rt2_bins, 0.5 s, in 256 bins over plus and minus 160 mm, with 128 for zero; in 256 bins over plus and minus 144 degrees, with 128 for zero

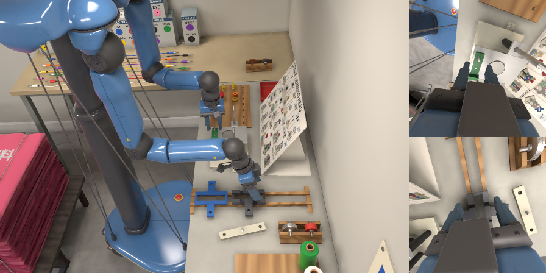R 492 -233 75, 34 0 -94, 0 -100 0, 74. L 332 33 144, 0 0 -100, 100 8 0, 38. Base. Camera 453 -1087 1175, -10 71 -69, 99 6 -9

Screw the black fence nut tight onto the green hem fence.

0 128 128 128 128 128 128 54 125 219 116 128 128 146 153 128 128 128
